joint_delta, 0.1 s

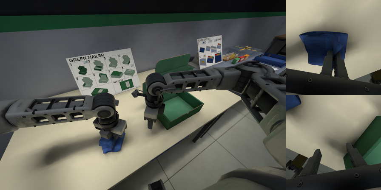R joints 82 44 -93 121 -99 86 -159, 356 -138 888, 0 -1 -100, 84 -55 1, 60. L joints 81 22 -98 113 76 -87 59, 344 42 858, 3 5 -100, -55 -83 -6, 7. Torso joints 398. Base. Camera 120 -24 1278, 72 -21 -66, -28 -96 0

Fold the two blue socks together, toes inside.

R500501500500500500500500 L477497497488491529473505 B500500500
